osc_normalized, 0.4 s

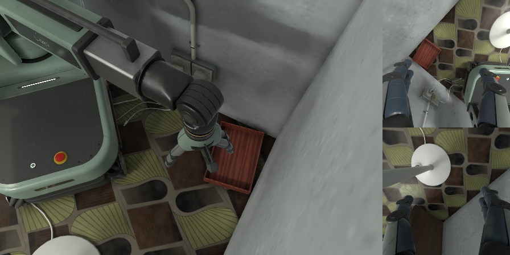R 627 31 476, 0 0 -100, 0 100 0, 126, tips 0 -75 146, 12 74 147, -12 74 147. L 454 493 609, 0 0 -100, 0 -100 0, 126, tips 0 75 145, 12 -74 147, -12 -74 147. Camera 679 419 1277, -40 10 -91, 29 96 -2

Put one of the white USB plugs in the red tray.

[0.000, 0.003, 0.001, 0.000, 0.000, 0.000, -1.00, 0.000, 0.000, 0.000, 0.000, 0.000, 0.000, 0.000, 0.000, 0.000, -0.090, 0.038, -0.006, 0.062, 0.109, 0.070, -0.72, 0.000, -0.075, 0.000, 0.000, 0.075, 0.000, 0.000, 0.075, 0.000]
